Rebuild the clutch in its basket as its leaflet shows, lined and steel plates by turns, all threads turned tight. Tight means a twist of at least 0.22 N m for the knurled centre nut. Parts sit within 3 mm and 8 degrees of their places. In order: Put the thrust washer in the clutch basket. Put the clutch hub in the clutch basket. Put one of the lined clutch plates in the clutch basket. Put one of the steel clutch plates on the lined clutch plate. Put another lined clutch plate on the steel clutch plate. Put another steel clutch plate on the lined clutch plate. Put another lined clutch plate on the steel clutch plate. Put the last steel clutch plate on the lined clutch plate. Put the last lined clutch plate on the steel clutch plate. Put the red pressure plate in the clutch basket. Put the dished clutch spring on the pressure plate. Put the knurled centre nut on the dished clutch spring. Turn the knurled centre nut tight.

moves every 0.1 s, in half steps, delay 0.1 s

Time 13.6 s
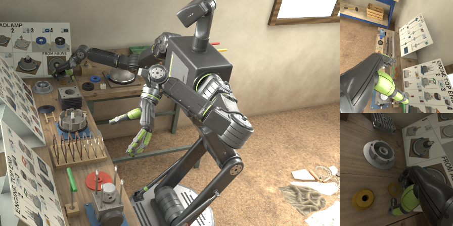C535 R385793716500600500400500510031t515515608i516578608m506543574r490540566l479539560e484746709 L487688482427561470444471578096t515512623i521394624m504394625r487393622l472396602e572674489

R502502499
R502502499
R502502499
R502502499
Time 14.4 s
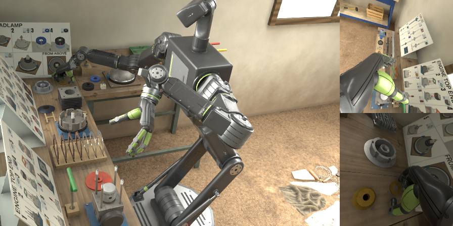C535 R385795717500600500400500510031t515515608i516578608m506543574r490540566l479539560e484746708 L487688482427561470444471578096t515512623i521394624m504394625r487393622l472396602e572674489

R502502499
hold
R502496499
Ri500501500
hold
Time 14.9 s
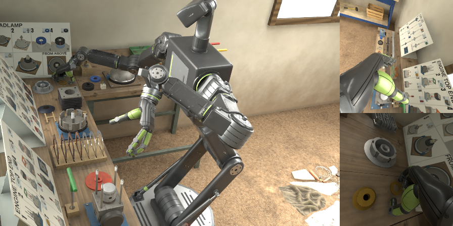C535 R385795716500600500400500510031t515515608i516579608m506543574r490540566l479539560e484746708 L487688482427561470444471577096t515512623i521394624m504394625r487393622l472396602e572674489

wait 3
R503498501
R502500499
R502502499
R502502499
R502502499i500500501
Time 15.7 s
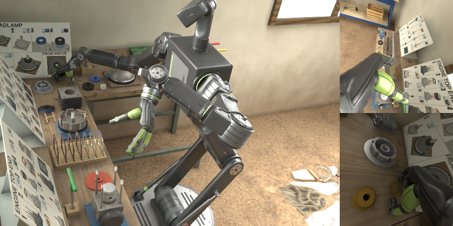C535 R385795717500600500400500510031t515515608i516579608m506543574r490540566l479539560e484746708 L487688482427561470444471578096t515512623i521394624m504394625r487393622l472396602e572674489

hold
R502504499t501505499i501495500
hold
hold
R504502500t501504499i501495500
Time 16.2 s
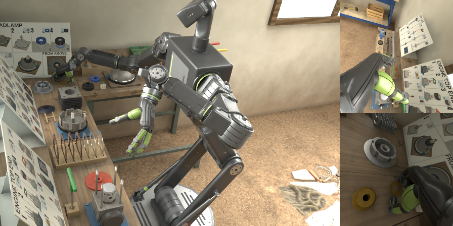C535 R385795717500600500400500510025t516519607i517575607m506543574r490540566l479539560e484746708 L487688482427561470444471577096t515512623i521394624m504394625r487393622l472396602e572674489

hold
Ri500498501
Rt500502500i499502500
Rt499497500i499500500
Rt499500500i500497500m500500499r500500498l500500499
